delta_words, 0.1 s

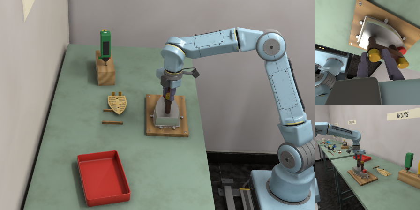R 114 1025 1568, 1 100 0, -57 0 82, 31. Base. Camera 1165, 3 56 83, 100 -6 0

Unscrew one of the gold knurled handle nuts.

R left 6 near 2 cw 26
